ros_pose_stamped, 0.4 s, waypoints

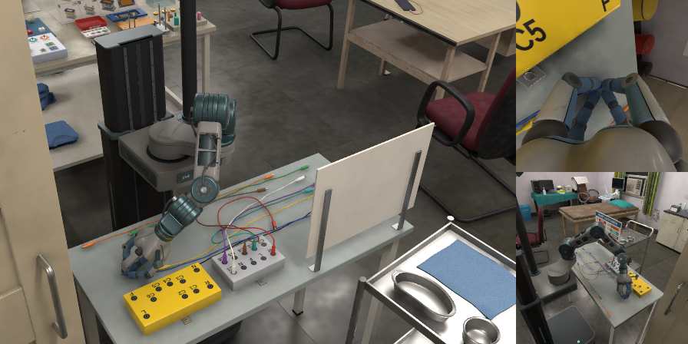R 387 -350 23, -32 -53 -79, -89 -11 44, 9, tips 0 -16 157, 13 0 156, 0 12 156, -17 0 157. Base. Camera 1520 -892 1289, -60 53 -60, 63 77 5
pose: {position: {x: 0.3866, y: -0.3499, z: 0.0234}, orientation: {x: 0.744, y: -0.582, z: 0.041, w: 0.325}}
gripper: {position: 0.0089}
thumb: {thumb_x: 0.0000, thumb_y: -0.0158, thumb_z: 0.1574}
index: {index_x: 0.0127, index_y: 0.0000, index_z: 0.1558}
middle: {middle_x: 0.0000, middle_y: 0.0121, middle_z: 0.1557}
ring: {ring_x: -0.0173, ring_y: 0.0000, ring_z: 0.1566}
base: {forward: 0.0000, left: 0.0000, turn_left: 0.000}

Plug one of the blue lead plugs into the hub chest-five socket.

pose: {position: {x: 0.3864, y: -0.3501, z: 0.0272}, orientation: {x: 0.745, y: -0.580, z: 0.038, w: 0.328}}
gripper: {position: 0.0277}
thumb: {thumb_x: 0.0000, thumb_y: -0.0239, thumb_z: 0.1576}
index: {index_x: 0.0245, index_y: 0.0000, index_z: 0.1580}
middle: {middle_x: 0.0000, middle_y: 0.0244, middle_z: 0.1580}
ring: {ring_x: -0.0241, ring_y: 0.0000, ring_z: 0.1579}
